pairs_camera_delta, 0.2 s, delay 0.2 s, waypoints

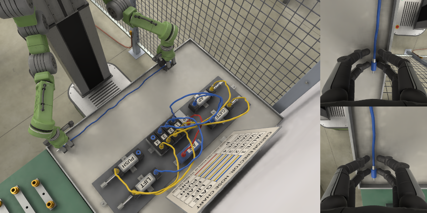R -435 169 1167, 1 38 93, 69 67 -28, 14, tips 18 -15 146, 18 15 146, -18 15 146, -18 -15 146. L 26 -223 1346, -3 42 91, -69 -67 29, 16, tips 18 16 146, 18 -16 146, -18 -16 146, -18 16 146. Base. Camera 1159, 1 -40 -91

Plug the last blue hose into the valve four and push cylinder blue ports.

R: position x=+0 y=+3 z=+5 rotation rx=-0.4 ry=+0.1 rz=+0.4 grip=+2 thumb thumb_x=+0 thumb_y=-1 thumb_z=+0 index index_x=+0 index_y=+2 index_z=+0 middle middle_x=+0 middle_y=+1 middle_z=+0 ring ring_x=+0 ring_y=-1 ring_z=+0 | L: position x=+1 y=+1 z=+2 rotation rx=-0.1 ry=+0.1 rz=+0.1 grip=+1 thumb thumb_x=+0 thumb_y=+0 thumb_z=+0 index index_x=+0 index_y=+0 index_z=+0 middle middle_x=+0 middle_y=+0 middle_z=+0 ring ring_x=+0 ring_y=+0 ring_z=+0 | base forward=+0 left=+0 turn_left=+0.0
